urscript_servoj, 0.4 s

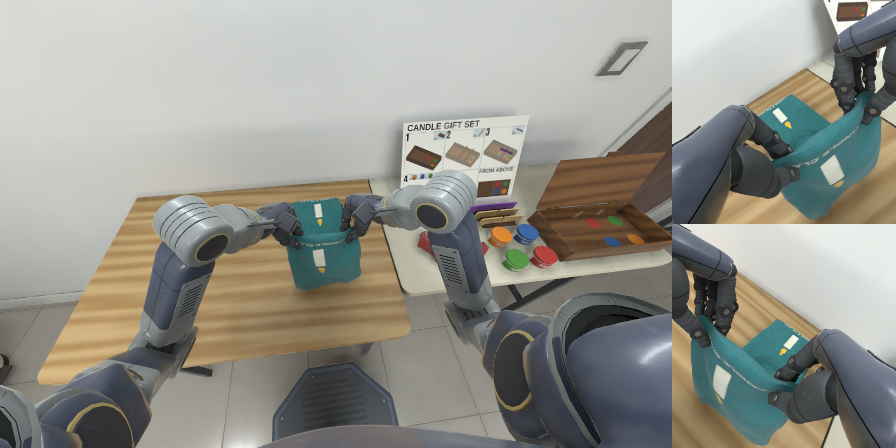R joints 33 35 -44 129 39 -104 32, 399 -77 1021, -5 30 -95, 96 28 4, 2, tips 17 35 125, 22 51 126, 9 52 126, -12 47 122, -28 49 109. L joints 24 38 -49 128 32 -104 44, 397 35 1021, -4 -31 -95, -97 23 -4, 2, tips 16 -35 125, 22 -52 126, 8 -52 127, -13 -47 122, -28 -49 109. Torso joints 585. Base. Head -8 52. Camera 107 -10 1439, 61 -8 -79, -14 -99 0
servoj([0.5690, 0.6075, -0.7711, 2.2493, 0.6873, -1.8139, 0.5580]) # right
rq_move(251) # right
set_thumb([0.017, 0.035, 0.125]) # right
set_index([0.022, 0.051, 0.126]) # right
set_middle([0.009, 0.052, 0.126]) # right
set_ring([-0.012, 0.047, 0.122]) # right
set_little([-0.028, 0.049, 0.109]) # right
servoj([0.4248, 0.6618, -0.8544, 2.2325, 0.5588, -1.8073, 0.7595]) # left
rq_move(250) # left
set_thumb([0.016, -0.035, 0.125]) # left
set_index([0.022, -0.052, 0.126]) # left
set_middle([0.008, -0.052, 0.127]) # left
set_ring([-0.013, -0.047, 0.122]) # left
set_little([-0.028, -0.049, 0.109]) # left
set_torso([0.585])
set_base([0.000, 0.000, 0.0000])
set_head([-0.1372, 0.9083])

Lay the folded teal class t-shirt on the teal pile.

servoj([0.5726, 0.5834, -0.7870, 2.1848, 0.6633, -1.7680, 0.5135]) # right
rq_move(255) # right
set_thumb([0.020, 0.076, 0.103]) # right
set_index([0.018, 0.027, 0.114]) # right
set_middle([0.005, 0.038, 0.119]) # right
set_ring([-0.012, 0.047, 0.121]) # right
set_little([-0.028, 0.050, 0.109]) # right
servoj([0.4461, 0.6287, -0.8671, 2.1749, 0.5461, -1.7525, 0.7077]) # left
rq_move(255) # left
set_thumb([0.020, -0.077, 0.103]) # left
set_index([0.018, -0.028, 0.114]) # left
set_middle([0.005, -0.037, 0.119]) # left
